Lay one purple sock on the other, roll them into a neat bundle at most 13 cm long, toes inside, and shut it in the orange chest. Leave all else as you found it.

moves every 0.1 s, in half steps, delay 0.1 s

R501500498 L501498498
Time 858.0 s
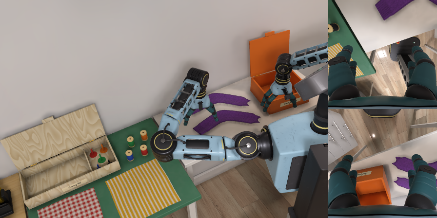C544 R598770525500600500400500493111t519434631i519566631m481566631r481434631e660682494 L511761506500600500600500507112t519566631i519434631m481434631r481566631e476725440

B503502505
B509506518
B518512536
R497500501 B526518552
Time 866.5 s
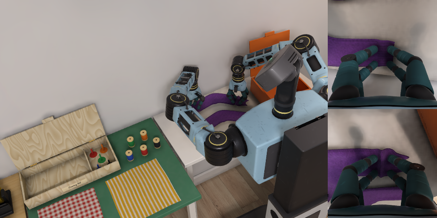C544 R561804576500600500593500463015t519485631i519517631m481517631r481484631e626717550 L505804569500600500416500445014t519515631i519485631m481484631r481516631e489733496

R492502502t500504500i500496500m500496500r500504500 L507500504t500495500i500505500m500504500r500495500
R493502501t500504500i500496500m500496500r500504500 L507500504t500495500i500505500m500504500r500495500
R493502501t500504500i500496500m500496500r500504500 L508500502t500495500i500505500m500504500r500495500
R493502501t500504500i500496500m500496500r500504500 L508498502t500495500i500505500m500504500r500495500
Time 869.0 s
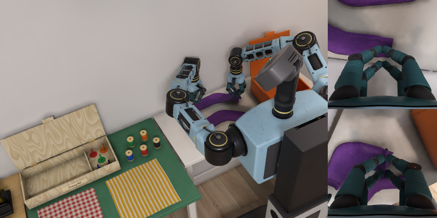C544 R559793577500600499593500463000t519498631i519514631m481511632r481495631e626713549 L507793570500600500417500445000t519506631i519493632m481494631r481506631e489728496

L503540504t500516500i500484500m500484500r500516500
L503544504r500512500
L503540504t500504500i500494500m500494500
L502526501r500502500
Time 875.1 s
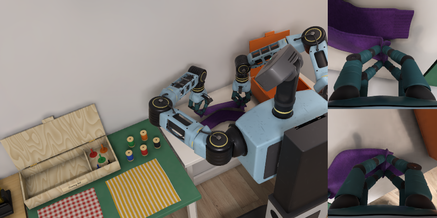C544 R563791557500600500596500471000t519498631i519514631m481511632r481495631e634707548 L511792548500600501421501438000t518505632i519490632m481495632r481510632e472725482

R509528446 L504530427
R502534460500496500500 L504536447497494501500e486508481
R496538475e479512505 L505538466
R492538486e475514504 L505538482
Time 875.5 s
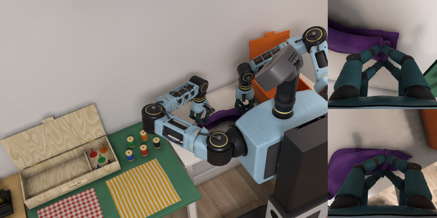C544 R565796548500600500597500475000t519498631i519514631m481511632r481495631e634707548 L512796536500600501424501436000t518505632i519490632m481495632r481510632e466726475

R489536494e475514504 L506536489
R490530497 L504530493
R492524498 L503522495
L502514496
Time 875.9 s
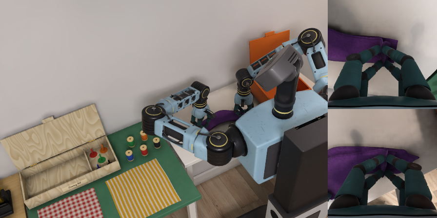C544 R563802547500600500597499475000t519498631i519514631m481511632r481495631e630709548 L512802533500600500424500435000t518505632i519490632m481495632r481510632e466728475

hold
R501502498
hold
hold
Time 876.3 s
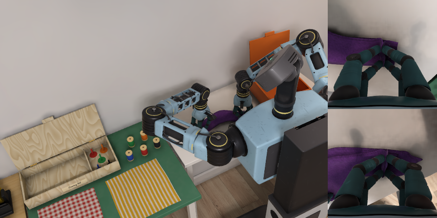C544 R563804546500600500597500475000t519498631i519514631m481511632r481495631e629710549 L513804533500600500424500435000t518505632i519490632m481495632r481510632e466729475

R501500498
hold
hold
R501502498
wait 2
R501492498t500526480i500458469m500459468r500538467 L501492498t500471479i500541467m500540465r500458467
R501482498t500509491i500475485m500476485r500520485 L501484498t500488491i500523485m500521484r500476485
R502460501t500488499i500499498m500501497r500493498 L503476499500502500500t500509498i500497497m500493497r500502497
R502438501500498500500t500481501i500509500m500511500r500483500 L505470498t500517500i500487500m500483499r500513499
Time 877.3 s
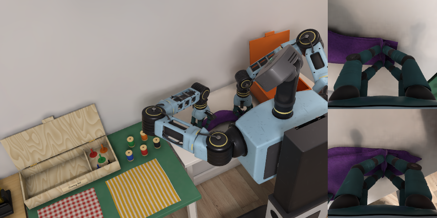C544 R563801546500600500597500475001t519494629i519511630m481511630r481494630e630710548 L513802533500600500424500435000t518507630i519491630m481493631r481510631e466728475

R504406500t500480502i500512502m500513501r500482501 L510460499500504500500t500519501i500483501m500481500r500516500
R511384504t500488501 L516452500500506500500t500512501i500487501m500486501r500513501
R532376513500494500500t500497500i500504500m500504500r500495500 L536448501500514500500t500503500i500495500m500494500r500505500
R556384522498488499500i500501500e578462474 L560450503500524500500m500499500
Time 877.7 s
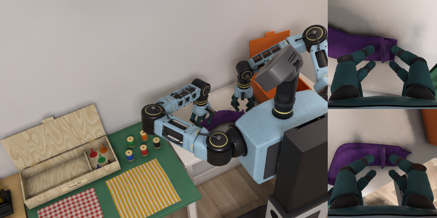C544 R564785547500600500597500477029t519476631i519522631m481523631r481477631e636703546 L515795533500600500422500437032t518525631i519476631m481476631r481524631e466726476

R586408534498482499500r500501500e600480473 L587456507500536500500m500501500r500499500
R610430545498478499500t500501500e613496469 L609464510500546500500
R625450551498476499500e621514466 L624472511500552500500
R629462553500474500500e617524462 L632478513500556500500
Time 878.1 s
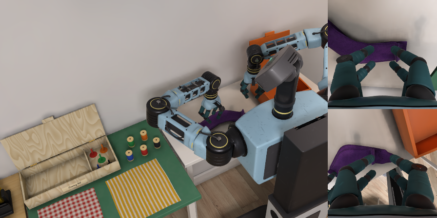C544 R576773553500600500599500485028t519478631i519522631m481522631r481478631e648701543 L527790535500600500412500453031t518524631i519476631m481477631r481523631e471724481

R625474551500476500500 L636486513500558500500
R620484548501476498500 L640496511500560500500e600502571
R613494544499478497500 L643506510501562498500e606508565
R608500544499478497500e570550463 L644510513501562498500e613510560
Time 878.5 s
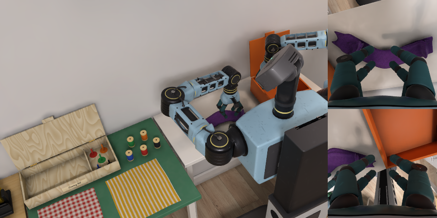C544 R598769562499600499600501500028t519478631i519522631m481522631r481478631e670707535 L552788537499600500401499487031t518524631i519476631m481477631r481523631e489723495

R605504542499478497500e565558465 L644512513501562498500e619514549
R603506541501480498500 L639512513501560498500e619518541
R588504535501482498500 L619510508501552498500e607518529
R568504526501488498500 L592510507501540498500e586512518
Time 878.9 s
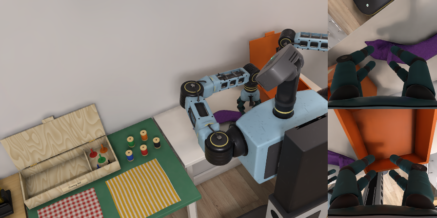C544 R614769569499600499599501511028t519478631i519522631m481522631r481478631e680715529 L574790540499600499402499520031t518524631i519476631m481477631r481523631e508725503

R541502513501492498500 L554506502
R519500506 L525502500
hold
L501500498501502498500
